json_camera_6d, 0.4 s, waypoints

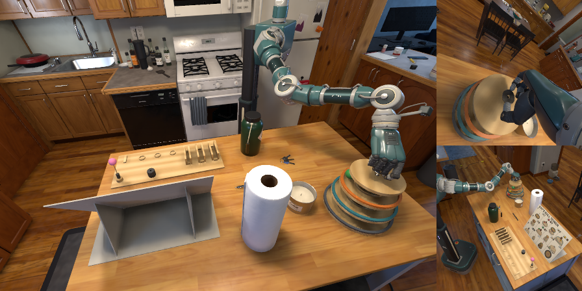R 499 82 615, 5 78 63, -15 63 -76, 18, tips 16 23 107, 17 69 108, 6 44 68, -10 42 60, -22 40 54. Base. Camera 667, -4 -77 -64
{"arm": {"position": [0.499, 0.082, 0.615], "rotation": [0.987, 0.054, -0.149, -0.150, 0.627, -0.764], "gripper": 0.018, "thumb": [0.016, 0.023, 0.107], "index": [0.017, 0.069, 0.108], "middle": [0.006, 0.044, 0.068], "ring": [-0.010, 0.042, 0.060], "little": [-0.022, 0.040, 0.054]}, "base": [0.000, 0.000, 0.000]}

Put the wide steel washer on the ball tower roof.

{"arm": {"position": [0.500, 0.093, 0.624], "rotation": [0.987, 0.052, -0.150, -0.149, 0.628, -0.764], "gripper": 0.014, "thumb": [0.017, 0.024, 0.106], "index": [0.018, 0.065, 0.106], "middle": [0.006, 0.044, 0.067], "ring": [-0.010, 0.042, 0.059], "little": [-0.022, 0.040, 0.054]}, "base": [0.000, 0.000, 0.000]}
